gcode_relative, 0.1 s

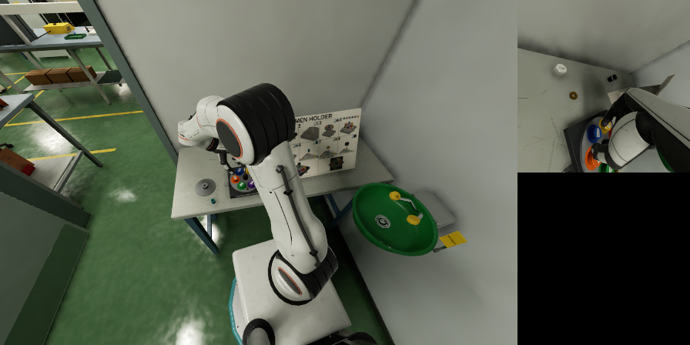R 550 85 67, -26 -12 -96, 45 -89 -1, 24, tips 21 35 176, 21 99 178, 9 62 105, -14 57 94, -30 56 84. Base. Head -16 52. Camera 14 136 717, 58 -17 -79, -28 -96 0

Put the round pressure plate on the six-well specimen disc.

G91 G1 X-2.2 Y10.5 Z1.5 A0.2 B-0.4 C3.3 S24.5
